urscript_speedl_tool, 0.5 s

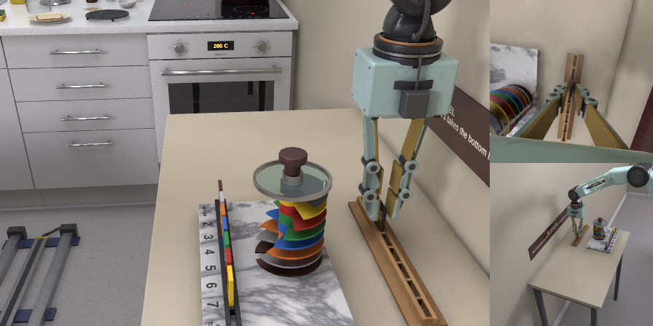R 219 433 681, 0 100 0, 100 0 8, 20. Base. Camera 1377, 0 47 88, 100 0 0

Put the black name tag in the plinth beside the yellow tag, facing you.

speedl(in_tool([0.000, 0.000, 0.000, 0.00, 0.00, 0.00]), a=5)
rq_move(255)
set_base([0.000, 0.000, 0.000])
